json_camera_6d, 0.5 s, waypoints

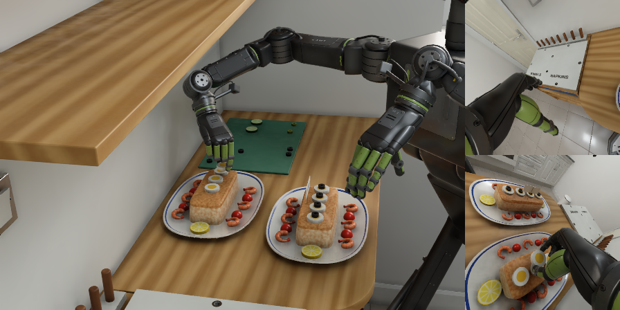R -23 22 1683, 6 90 44, 45 37 -82, 22, tips 15 19 124, 15 70 126, 7 44 72, -10 40 64, -22 40 58. L 263 43 1146, 4 90 43, 85 -26 46, 96, tips 15 12 123, 21 -106 124, 4 -106 125, -13 -107 122, -28 -104 102. Base. Camera 858, -4 -90 -43
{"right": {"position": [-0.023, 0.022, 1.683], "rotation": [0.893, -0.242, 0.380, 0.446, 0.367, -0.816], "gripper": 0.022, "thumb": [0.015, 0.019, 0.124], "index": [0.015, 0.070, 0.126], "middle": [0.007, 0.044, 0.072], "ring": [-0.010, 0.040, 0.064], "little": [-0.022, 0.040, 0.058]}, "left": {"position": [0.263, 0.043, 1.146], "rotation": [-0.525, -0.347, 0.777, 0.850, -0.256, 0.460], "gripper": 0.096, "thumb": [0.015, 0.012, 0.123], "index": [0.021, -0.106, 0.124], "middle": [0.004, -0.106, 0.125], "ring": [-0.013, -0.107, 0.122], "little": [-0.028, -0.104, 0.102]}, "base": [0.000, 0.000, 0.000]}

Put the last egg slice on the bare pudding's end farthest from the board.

{"right": {"position": [-0.067, 0.072, 1.607], "rotation": [0.898, -0.227, 0.378, 0.438, 0.369, -0.820], "gripper": 0.007, "thumb": [0.015, 0.023, 0.124], "index": [0.016, 0.066, 0.125], "middle": [0.007, 0.044, 0.072], "ring": [-0.010, 0.040, 0.064], "little": [-0.021, 0.039, 0.058]}, "left": {"position": [0.263, 0.044, 1.146], "rotation": [-0.525, -0.347, 0.777, 0.850, -0.256, 0.461], "gripper": 0.096, "thumb": [0.015, 0.012, 0.123], "index": [0.021, -0.106, 0.124], "middle": [0.004, -0.106, 0.125], "ring": [-0.013, -0.107, 0.122], "little": [-0.028, -0.104, 0.102]}, "base": [0.000, 0.000, 0.000]}
